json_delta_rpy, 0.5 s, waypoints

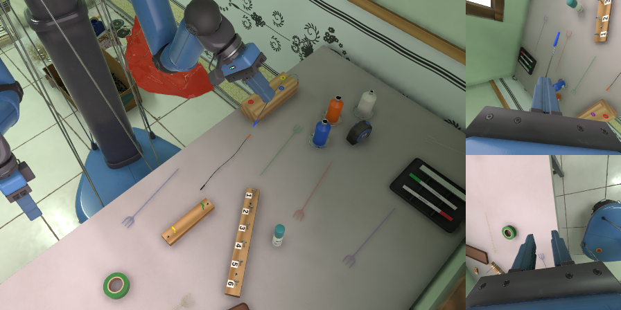R 441 -235 172, 32 -2 -95, -91 -27 -31, 30. L 515 355 332, 55 42 -73, -62 -38 -68, 0. Base. Camera 1007 18 995, -49 24 -84, 47 89 -1

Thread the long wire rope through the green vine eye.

{"right": {"position": {"x": 0.2, "y": 0.3, "z": 0.0}}, "left": {"position": {"x": 1.1, "y": -44.1, "z": -109.2}, "rotation": {"roll": -5.2, "pitch": 8.8, "yaw": -6.5}}, "base": {"forward": 0.0, "left": -0.1, "turn_left": 0.0}}
